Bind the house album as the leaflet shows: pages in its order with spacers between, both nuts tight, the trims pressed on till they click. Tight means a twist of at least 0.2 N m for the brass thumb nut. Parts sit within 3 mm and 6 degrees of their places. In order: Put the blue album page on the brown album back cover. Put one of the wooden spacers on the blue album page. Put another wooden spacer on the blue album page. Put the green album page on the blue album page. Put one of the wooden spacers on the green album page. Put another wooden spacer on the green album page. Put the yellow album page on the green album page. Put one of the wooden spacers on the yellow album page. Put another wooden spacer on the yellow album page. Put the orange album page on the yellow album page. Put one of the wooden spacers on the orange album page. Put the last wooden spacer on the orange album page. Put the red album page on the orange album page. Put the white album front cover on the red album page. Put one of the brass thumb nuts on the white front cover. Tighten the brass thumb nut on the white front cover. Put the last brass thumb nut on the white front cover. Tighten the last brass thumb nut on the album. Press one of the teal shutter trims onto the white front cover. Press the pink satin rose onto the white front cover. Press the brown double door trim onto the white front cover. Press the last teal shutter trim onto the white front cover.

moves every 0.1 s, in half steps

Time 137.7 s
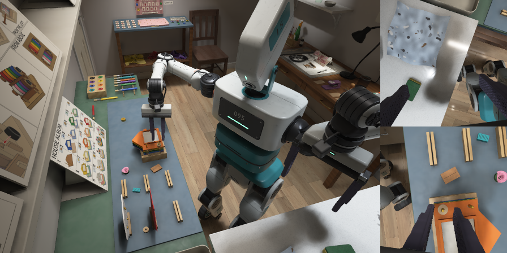C541 R467695451500598482400500497035e470638537 L581630338500600500432500573128e650583361

hold
R500492496500498500500
R500486489500492500500
R499484477501482502500
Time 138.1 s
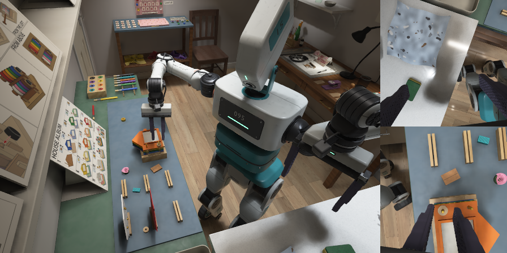C541 R467694449501598482400500494035e469638536 L581630338500600500432500573128e650583361

R499484461502474504500
R497488453502468504500
R498492449501464502500
R497494447501464502500
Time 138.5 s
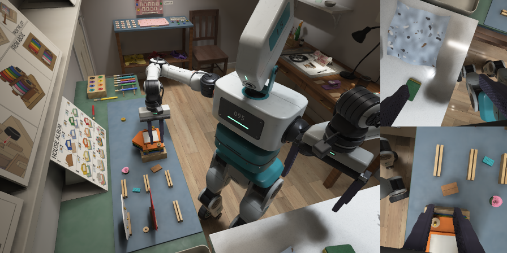C541 R467691440503599484404498471035e460640524 L581630338500600500432500573128e650583361

R498494449502464504500
R498494449500464504500
R499494446500464504500
R499494448502462504500
